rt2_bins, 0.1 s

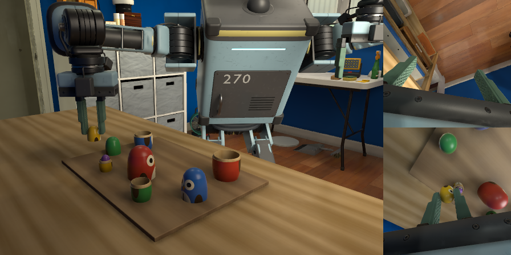R 507 -444 98, 0 0 -100, 0 100 0, 25. L 411 203 204, 0 0 -100, 0 100 0, 110. Base. Camera 1144 -267 281, -96 6 -28, 6 100 0

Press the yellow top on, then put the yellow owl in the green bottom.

0 131 132 128 127 128 163 255 128 128 128 128 128 128 0 128 128 128
